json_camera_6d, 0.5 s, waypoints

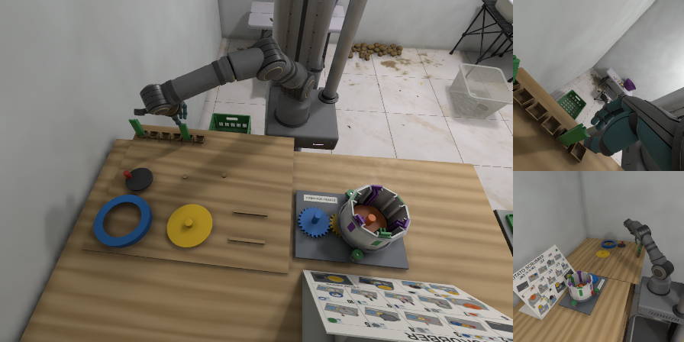R -258 -175 874, 0 53 85, 13 -84 53, 20, tips 12 23 105, 20 55 105, 6 55 105. Base. Camera 1621, 0 -53 -85
{"arm": {"position": [-0.258, -0.175, 0.874], "rotation": [-0.992, -0.109, 0.069, 0.129, -0.841, 0.525], "gripper": 0.020, "thumb": [0.012, 0.023, 0.105], "index": [0.020, 0.055, 0.105], "middle": [0.006, 0.055, 0.105]}, "base": [0.000, 0.000, 0.000]}

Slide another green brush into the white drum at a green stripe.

{"arm": {"position": [-0.263, -0.176, 0.878], "rotation": [-0.988, -0.129, 0.079, 0.152, -0.838, 0.524], "gripper": 0.019, "thumb": [0.012, 0.023, 0.105], "index": [0.020, 0.054, 0.105], "middle": [0.006, 0.055, 0.105]}, "base": [0.000, 0.000, 0.000]}
